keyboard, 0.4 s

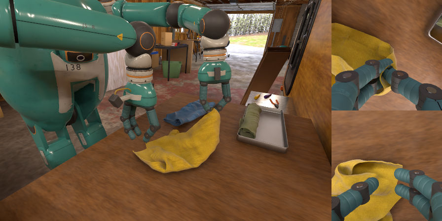R -59 254 404, -1 100 0, -82 -1 57, 20, tips 0 -19 145, 12 18 147, -12 18 146. L 151 216 482, 12 99 -8, 99 -12 -4, 0, tips 0 3 144, 12 0 146, -12 -2 146. Base. Camera 1138, 1 41 91, 100 -3 0

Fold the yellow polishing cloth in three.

R> d4 f20 w3 e11 x9 thumb 0 -2 2 index 0 2 2 middle 0 2 2
